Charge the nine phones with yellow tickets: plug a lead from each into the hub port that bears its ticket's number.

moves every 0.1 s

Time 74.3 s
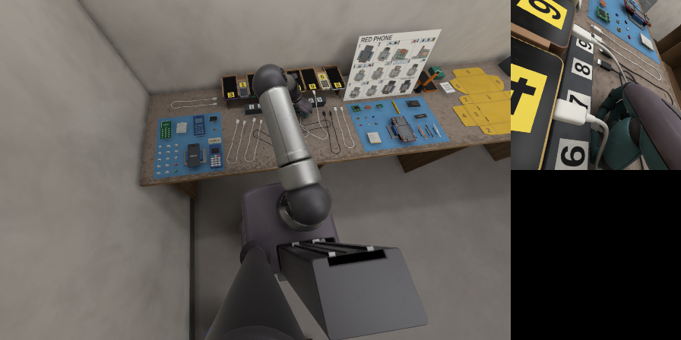C569 R564698413500600500598500479007t517531606i518562607m506543574r490540566l479540559e509591353

Rt500503500i500496500
Rt501500500i500500501
Rt501503498i501496498m500500499r500500499l500500499
Rt501508496i501491496m500500497r500500497l500500497
Rt501512494i502488494
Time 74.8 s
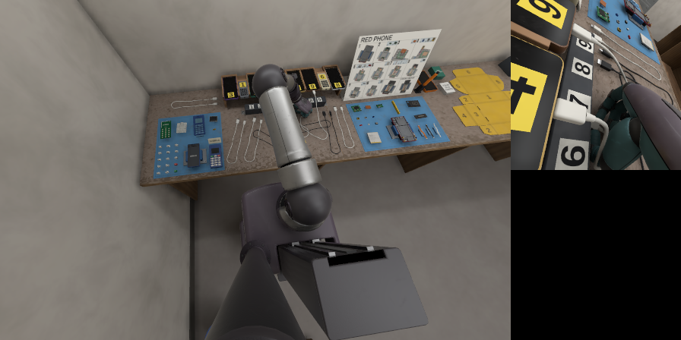C569 R564698413500600500598500479004t518533606i518560607m506543574r490540566l479540559e509591353

Rm500500497r500500497l501500497
Rm500500497r500500497
Rm500500497r500500497l500500498
Rm500500497r500500497l500500498
hold
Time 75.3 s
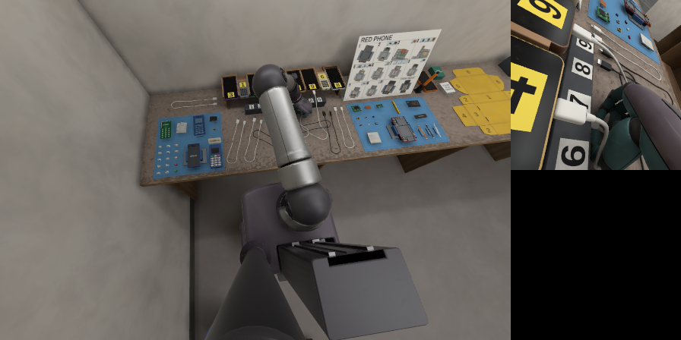C569 R564698413500600500598500479003t518533606i518560607m507543568r490540560l479540554e509591353

Rm500500497r500501497l500501498
R499501499
R499497499m500500497l500501498
R500490499m500501498r499501498
R502477497500498500500
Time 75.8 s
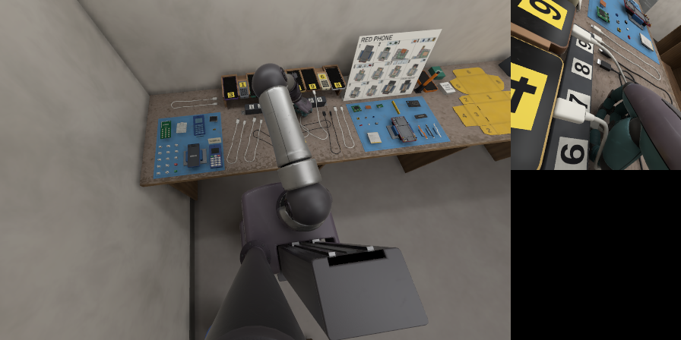C569 R564697413500600500598500479004t518533606i518560607m507544564r490541557l478541551e509590352

R506463494500497500500
R508449489500494500500t501512494i502488494m500501499r500502499l500501500
R513441487500492500500
R527445489501488500500
R542457494501485500500
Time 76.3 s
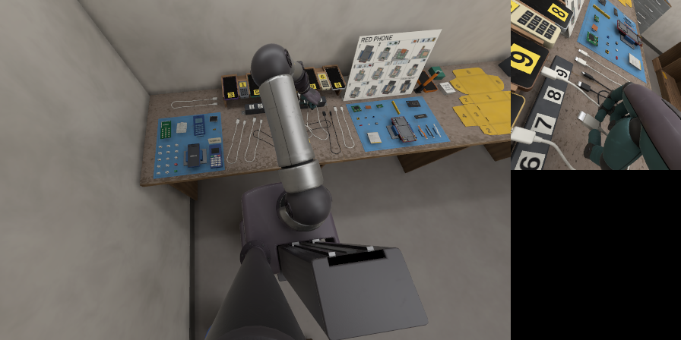C569 R568679410500600500599500488004t518533606i518560608m507545563r490543556l478542551e508574347

R557476500502482500500
R563493505502482500500
R553517508502485500500
R537537510502489500500
R519547509
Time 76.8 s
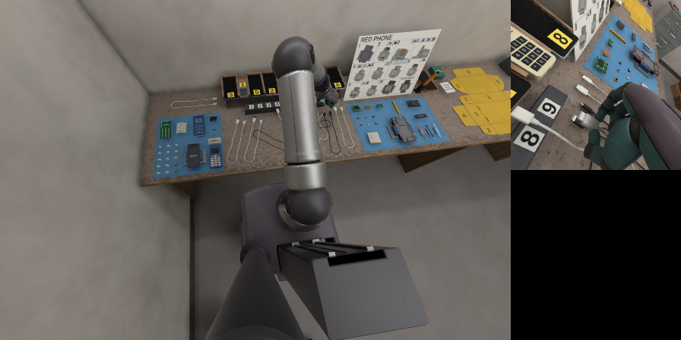C569 R590680412499600502599501511004t518533606i518560608m507545563r490543556l478542551e521571348

R508546508
R502537506
R500526504
R500515502
R500507500
